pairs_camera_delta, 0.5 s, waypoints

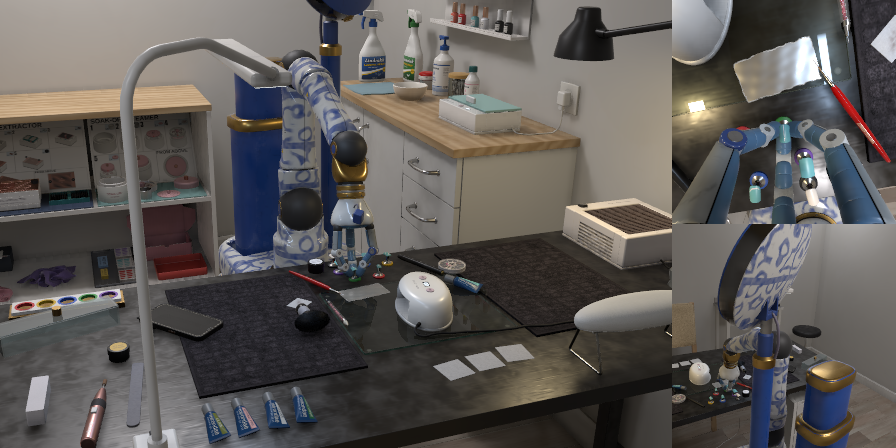R 38 95 1584, 4 100 6, -92 2 39, 3, tips 0 -11 147, 10 6 146, -6 3 146. Base. Camera 1418, 0 -94 -35

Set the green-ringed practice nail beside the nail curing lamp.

position x=+0 y=-24 z=-10 grip=-3 thumb thumb_x=+0 thumb_y=+3 thumb_z=-1 index index_x=-5 index_y=-3 index_z=-3 middle middle_x=+2 middle_y=-1 middle_z=-2 | base forward=+0 left=+0 turn_left=+0.0
